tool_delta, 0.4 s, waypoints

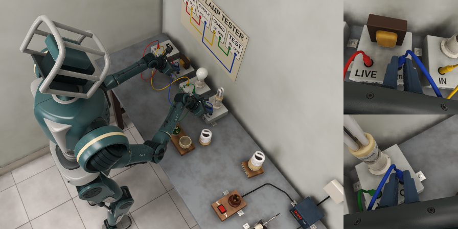R 249 1378 911, 72 67 18, 23 0 -97, 11. L 82 1377 1181, 67 66 34, 45 1 -89, 11. Base. Camera 1459, 3 84 54, 100 -4 0

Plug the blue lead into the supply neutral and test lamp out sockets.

R491500509500499500489 L490500508500499500489 B500500500
